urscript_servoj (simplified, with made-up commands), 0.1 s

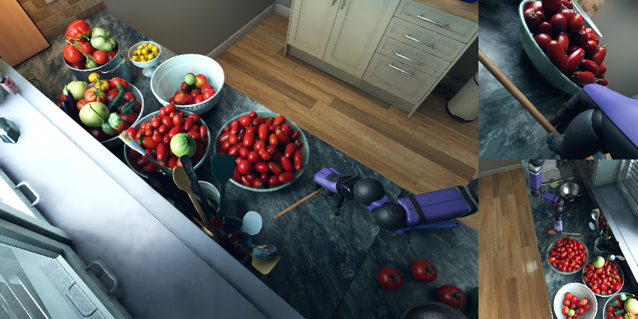R joints -49 -20 110 71 -52 -11, 286 56 52, -2 -11 -99, 97 -23 0, 6, tips 15 37 121, 23 60 122, 7 58 123, -8 28 65, -17 31 57. Torso joints 602. Base. Camera 257 529 929, 33 -38 -86, -77 -63 -1
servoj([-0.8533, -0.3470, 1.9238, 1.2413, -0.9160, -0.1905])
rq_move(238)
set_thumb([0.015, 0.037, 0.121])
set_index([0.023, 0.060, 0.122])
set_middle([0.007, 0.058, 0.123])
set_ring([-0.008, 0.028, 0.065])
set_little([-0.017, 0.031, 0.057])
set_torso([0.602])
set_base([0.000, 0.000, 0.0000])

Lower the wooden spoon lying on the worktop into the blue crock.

servoj([-0.8349, -0.3619, 1.9625, 1.2081, -0.9250, -0.2267])
rq_move(255)
set_thumb([0.016, 0.049, 0.117])
set_index([0.022, 0.056, 0.121])
set_middle([0.006, 0.051, 0.120])
set_ring([-0.008, 0.029, 0.064])
set_little([-0.016, 0.030, 0.057])
